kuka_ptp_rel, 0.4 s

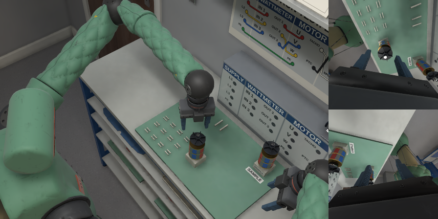R joints -36 112 47 108 136 -94 88, 618 -424 211, -27 37 -89, -81 -59 0, 68. L joints 111 22 -87 113 -68 93 -25, 579 -91 212, 0 1 -100, 90 -44 0, 68. Torso joints 512. Camera 94 -678 1246, 33 53 -78, 85 -53 0

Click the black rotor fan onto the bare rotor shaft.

R: PTP_REL {A1 -0.02, A2 -0.01, A3 0.00, A4 -0.13, A5 0.03, A6 -0.08, A7 -0.11}
L: PTP_REL {A1 2.43, A2 9.66, A3 2.10, A4 4.28, A5 3.66, A6 3.58, A7 -4.06}
SET_torso({t1 -0.8})
